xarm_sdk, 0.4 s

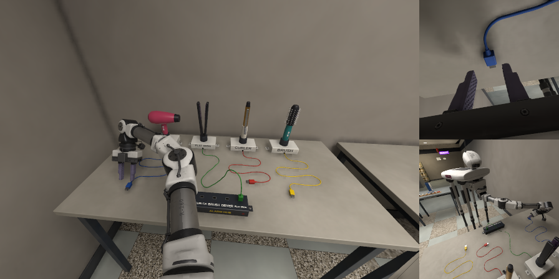R 823 124 48, -44 25 -86, -47 -88 -2, 40. Base. Camera 252 -35 552, 77 -32 -55, -39 -92 0
arm.set_servo_cartesian([822.5, 123.8, 48.4, -178.6, 30.3, -27.1])
arm.set_gripper_position(308)
base.move(0.0, 0.0, 0.0)

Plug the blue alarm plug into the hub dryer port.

arm.set_servo_cartesian([813.3, 125.9, 16.3, -178.6, 30.3, -26.2])
base.move(-0.1, 0.0, 0.0)
